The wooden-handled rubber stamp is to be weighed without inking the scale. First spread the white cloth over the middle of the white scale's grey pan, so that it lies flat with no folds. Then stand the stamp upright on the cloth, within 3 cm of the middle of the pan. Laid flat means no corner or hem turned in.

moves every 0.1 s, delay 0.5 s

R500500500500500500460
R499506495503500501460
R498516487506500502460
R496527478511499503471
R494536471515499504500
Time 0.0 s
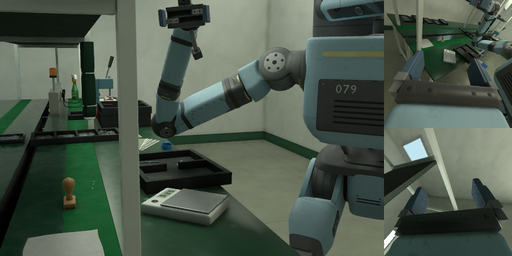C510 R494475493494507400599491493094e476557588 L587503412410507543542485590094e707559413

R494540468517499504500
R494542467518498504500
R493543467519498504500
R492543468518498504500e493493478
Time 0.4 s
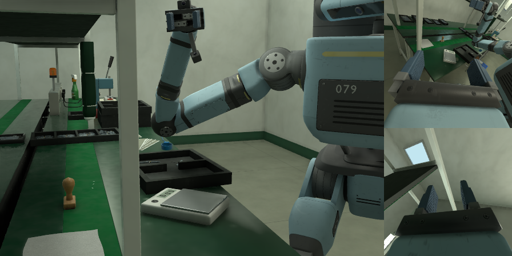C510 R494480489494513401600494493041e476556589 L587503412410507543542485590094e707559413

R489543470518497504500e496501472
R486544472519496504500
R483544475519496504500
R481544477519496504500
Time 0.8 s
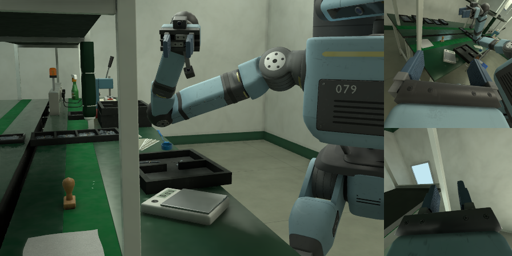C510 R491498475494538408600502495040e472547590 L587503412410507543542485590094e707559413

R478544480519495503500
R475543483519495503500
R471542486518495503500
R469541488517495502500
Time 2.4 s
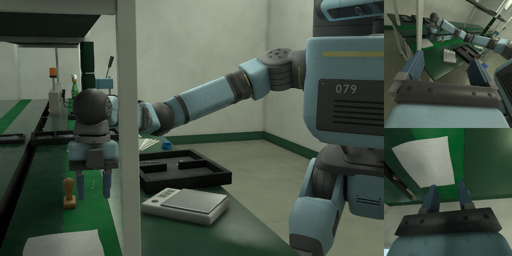C510 R449573443500600493594502534040e473546543 L587503412410507543542485590094e707559413

R500509500
R500519500e504511500
R500528500
R500532500
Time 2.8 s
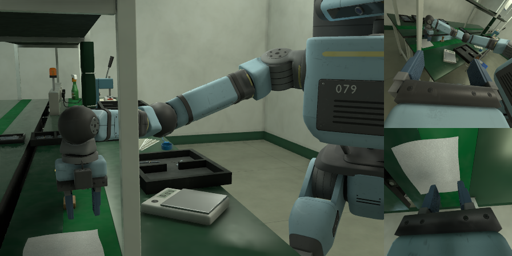C510 R445578440501600500593499537040e476545535 L587503412410507543542485590094e707559413

R501527500
R501520500
R500513500
R500510500
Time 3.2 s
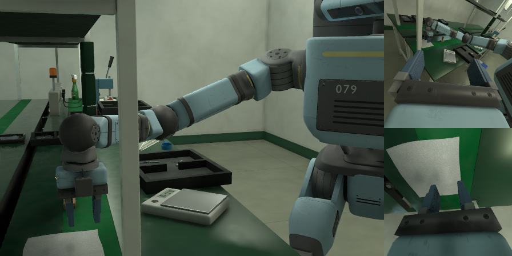C510 R446584440500600500593500537040e476547535 L587503412410507543542485590094e707559413

hold
hold
R500502500
hold
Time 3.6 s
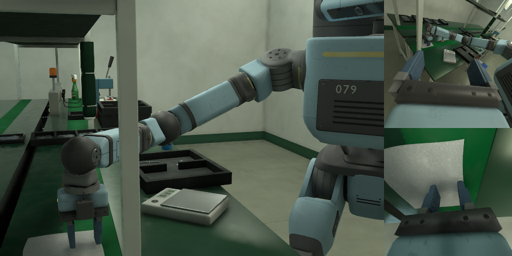C510 R446595440500600500593500537040e478551535 L587503412410507543542485590094e707559413

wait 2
R500503500500500500490
R500503500500500500490
R500503501500501500490
R499503502
R499503502500500500490
R498503502500500500490
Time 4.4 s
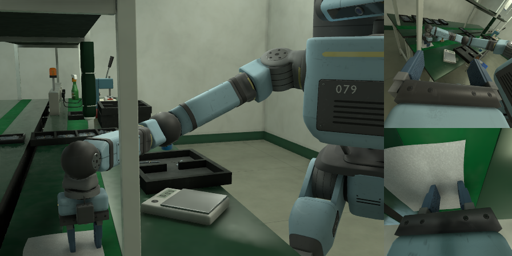C510 R446596440500600500593500537040e479552535 L587503412410507543542485590094e707559413

R498503502500500500492
R499503503500500500493
R499503502500500500495
R499503502
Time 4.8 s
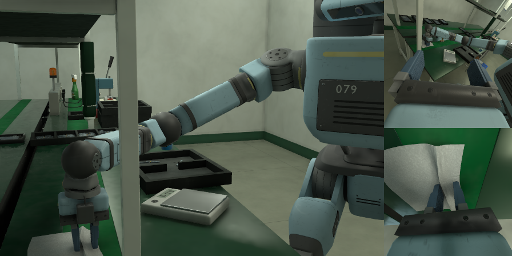C510 R446596441500600500593500536016e479552535 L587503412410507543542485590094e707559413

hold
hold
hold
hold
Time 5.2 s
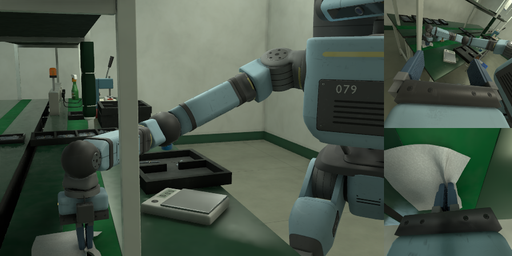C510 R445596441500600500593500536005e478552536 L587503412410507543542485590094e707559413

R499491500
R498477500
R497462499
R497455499
R497452499
R498454500
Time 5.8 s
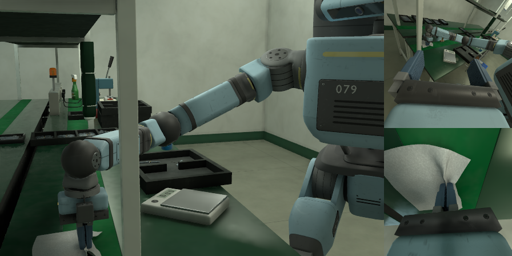C510 R445596442500600500593500536002e478552536 L587503412410507543542485590094e707559413

R501456506500499500500e495487503
R505459515500497500500
R512473528501492500500e488490530
R519487540501487500500e485491547
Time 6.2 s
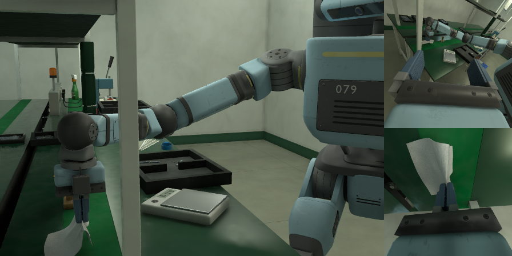C510 R444579441500600500593500536002e476546536 L587503412410507543542485590094e707559413

R523497546500486500500
R524500547500486499500
R526502545501485499500
R528502542501484499500
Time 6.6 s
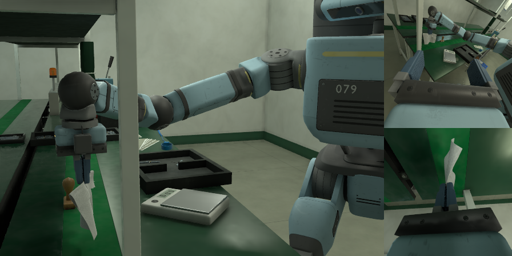C510 R445560446500600499592500539002e473540538 L587503412410507543542485590094e707559413

R533502531500483499500
R537502517500482499500
R540502496501483500500
R541502478501483500500
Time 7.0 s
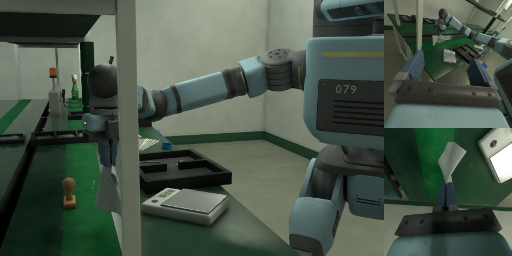C510 R455559466499600499582501558002e467538559 L587503412410507543542485590094e707559413

R539503469500483499500e501503466
R534504470500484499500e501499467
R528506479500488500500
R520509490500493500500
